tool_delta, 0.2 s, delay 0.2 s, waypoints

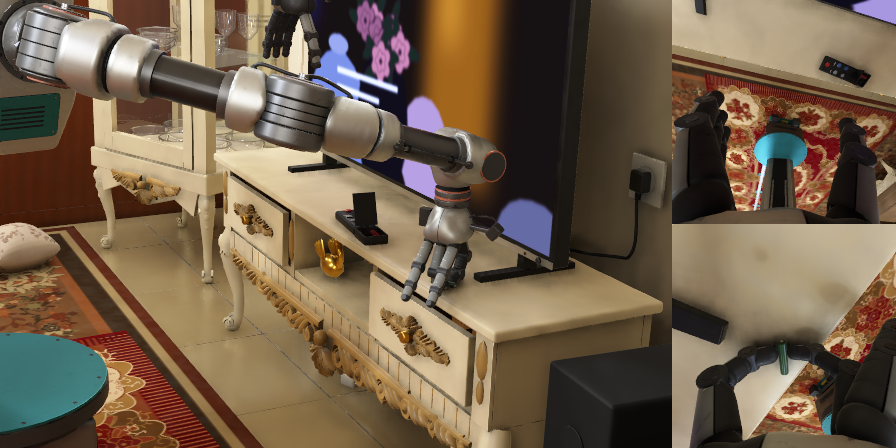R 203 654 1775, 0 100 0, -55 0 -84, 8, tips 0 -15 129, 23 103 129, 0 11 130, -23 103 129. L -74 339 2244, 0 100 0, 56 0 -83, 126, tips 0 76 145, 23 -74 147, 0 -74 147, -23 -74 147. Base. Camera 654, 1 29 96, 100 -2 0

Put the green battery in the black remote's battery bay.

R500500502500500501494t500504500i500499500m500498500r500499500 L500500500 B500500500
